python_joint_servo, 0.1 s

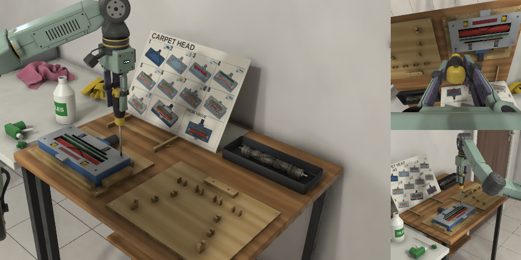R joints -66 108 67 93 69 111 153, 684 138 213, 0 1 -100, 12 99 1, 31. Torso joints 602. Base. Camera 20 -667 706, 68 55 -48, 65 -76 4
arm.servo_j([-1.158, 1.890, 1.164, 1.621, 1.212, 1.940, 2.668])
arm.gripper.move(0.031)
torso.move(0.602)
base.move(0.000, 0.000, 0.000)

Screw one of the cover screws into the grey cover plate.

arm.servo_j([-1.144, 1.878, 1.145, 1.604, 1.220, 1.970, 2.837])
arm.gripper.move(0.022)
